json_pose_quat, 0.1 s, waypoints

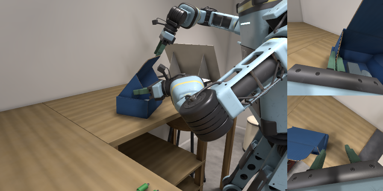R 484 -208 243, 46 1 -89, 30 -94 14, 62. L 514 70 113, 96 -13 -23, -13 -99 -1, 2. Base. Camera 274 882 359, 24 -92 -30, -97 -25 0
{"right": {"position": [0.484, -0.208, 0.243], "rotation": [0.033, 0.958, 0.163, 0.234], "gripper": 0.062}, "left": {"position": [0.514, 0.070, 0.113], "rotation": [0.038, 0.782, -0.056, 0.619], "gripper": 0.002}, "base": [0.000, 0.000, 0.000]}

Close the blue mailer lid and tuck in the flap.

{"right": {"position": [0.518, -0.156, 0.286], "rotation": [0.058, 0.901, 0.394, 0.171]}, "left": {"position": [0.515, 0.069, 0.112], "rotation": [0.040, 0.781, -0.055, 0.620], "gripper": 0.000}}
